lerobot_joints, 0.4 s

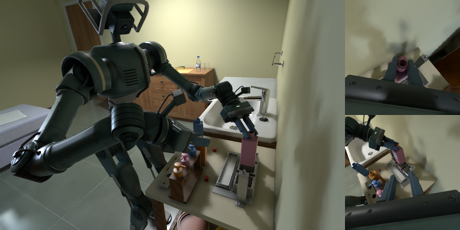R joints 27 56 -10 104 -80 69 -39, 500 -259 285, 43 73 -53, 86 -50 0, 30. L joints 46 13 -46 89 -145 57 8, 606 -31 194, 62 -53 -57, -66 -75 -1, 23. Torso joints 446. Base. Camera 642 -641 546, -45 79 -42, 88 46 -8
{"right_j1.pos": 27.0, "right_j2.pos": 56.4, "right_j3.pos": -9.9, "right_j4.pos": 104.5, "right_j5.pos": -80.2, "right_j6.pos": 69.3, "right_j7.pos": -38.6, "right_grip.pos": 27, "left_j1.pos": 45.7, "left_j2.pos": 13.1, "left_j3.pos": -46.2, "left_j4.pos": 88.7, "left_j5.pos": -145.4, "left_j6.pos": 57.0, "left_j7.pos": 8.1, "left_grip.pos": 21, "t1.pos": 446.1, "forward.pos": 0.0, "left.pos": 0.0, "turn_left.pos": 0.0}

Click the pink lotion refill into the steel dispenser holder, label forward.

{"right_j1.pos": 26.9, "right_j2.pos": 56.4, "right_j3.pos": -9.9, "right_j4.pos": 104.5, "right_j5.pos": -80.2, "right_j6.pos": 69.3, "right_j7.pos": -38.7, "right_grip.pos": 27, "left_j1.pos": 44.9, "left_j2.pos": 12.8, "left_j3.pos": -46.4, "left_j4.pos": 87.5, "left_j5.pos": -146.1, "left_j6.pos": 55.5, "left_j7.pos": 8.0, "left_grip.pos": 13, "t1.pos": 446.2, "forward.pos": -0.1, "left.pos": 0.1, "turn_left.pos": 0.0}
